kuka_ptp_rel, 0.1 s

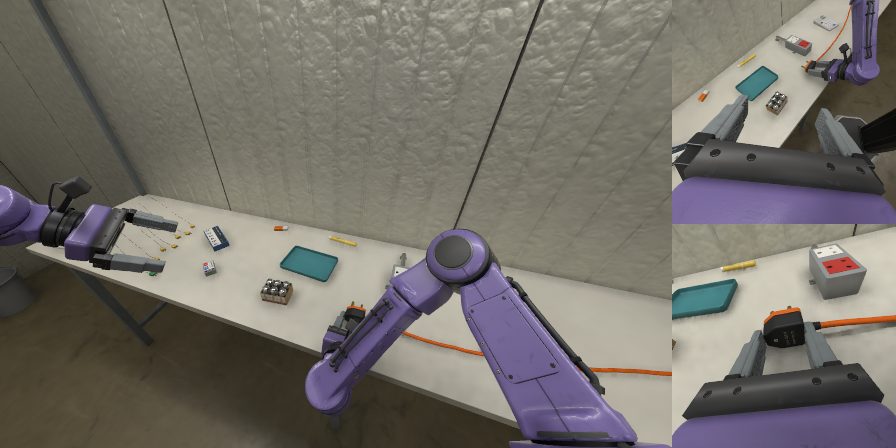R joints 104 9 45 121 -7 132 102, 469 -130 32, 81 -45 -38, -49 -87 0, 54. L joints 150 54 26 85 22 -82 107, 547 262 309, 15 -83 -54, -98 -4 -20, 94. Torso joints 729. Base. Camera 136 -17 611, 80 -16 -58, -19 -98 0

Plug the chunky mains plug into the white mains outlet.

R: PTP_REL {A1 1.05, A2 2.91, A3 2.14, A4 1.44, A5 2.05, A6 -1.70, A7 -1.85}
R: GRIP(43.9)
